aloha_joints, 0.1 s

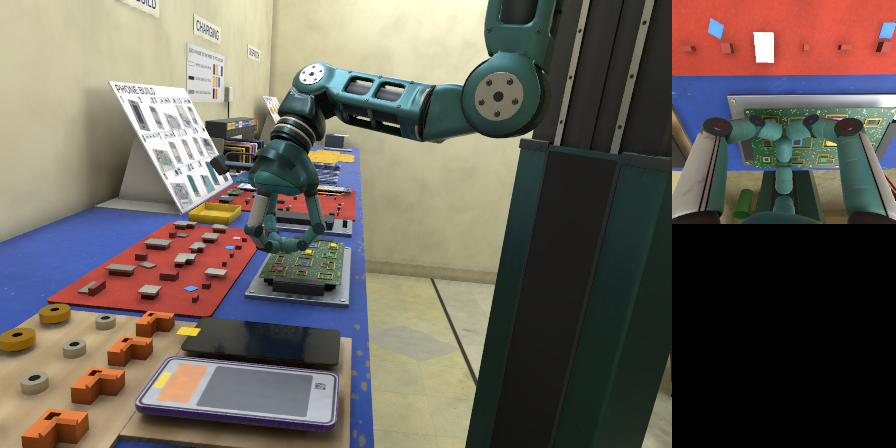R joints 52 -6 102 40 -93 95, 298 -166 45, 0 -1 -100, -81 -58 0, 7, tips 0 -12 136, 10 6 137, -10 6 137. Torso joints 813. Base. Camera 474 457 262, -38 -89 -25, -93 37 9
[0.911, -0.111, 1.783, 0.698, -1.618, 1.662, 0.05, 0.000, -0.012, 0.136, 0.010, 0.006, 0.137, -0.010, 0.006, 0.137, 0.813, 0.000, 0.000, 0.000]

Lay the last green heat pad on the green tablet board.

[0.947, -0.241, 1.889, 0.703, -1.633, 1.618, 0.00, 0.000, -0.011, 0.135, 0.008, 0.005, 0.135, -0.008, 0.005, 0.135, 0.813, 0.000, 0.000, 0.000]
